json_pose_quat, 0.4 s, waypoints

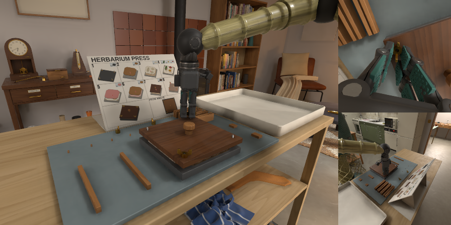R 747 -383 909, -1 -1 -100, -42 91 0, 16. Base. Camera 539 235 1140, 39 -86 -34, -91 -42 1
{"arm": {"position": [0.747, -0.383, 0.909], "rotation": [0.003, 0.216, -0.976, 0.002], "gripper": 0.016}, "base": [0.000, 0.000, 0.000]}

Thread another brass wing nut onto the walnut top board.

{"arm": {"position": [0.747, -0.383, 0.908], "rotation": [0.003, 0.220, -0.975, 0.002], "gripper": 0.028}}
